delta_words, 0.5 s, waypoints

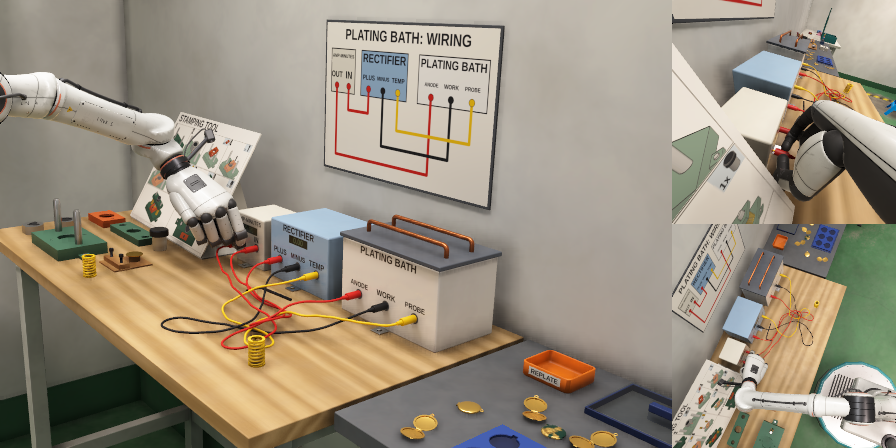R -207 487 1582, 31 93 22, 58 0 -82, 0, tips 24 51 154, 26 80 157, 9 64 89, -14 61 79, -31 59 72. Base. Camera 1323, 1 26 97, 100 -2 0

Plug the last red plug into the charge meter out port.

R left 18 down 3 near 14 tipaway 0 open 1t503524488i504478487m500498508r500497507l501497506 B500500500
